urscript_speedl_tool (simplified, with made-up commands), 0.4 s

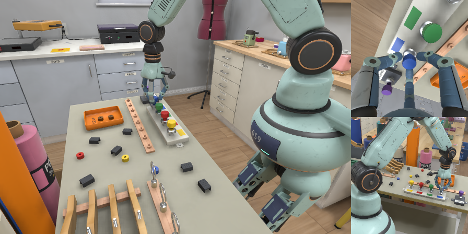R -84 343 755, -1 100 0, -91 -1 -41, 34, tips 0 -25 147, 22 12 146, -21 12 147. Base. Camera 412, 0 50 87, 100 -1 0

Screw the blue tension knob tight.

speedl(in_tool([-0.001, 0.000, -0.002, 0.01, 0.02, -2.01]), a=5)
rq_move(194)
set_thumb([0.000, 0.000, 0.000])
set_index([0.000, 0.000, 0.000])
set_middle([0.000, 0.000, 0.000])
set_base([0.000, 0.000, 0.000])
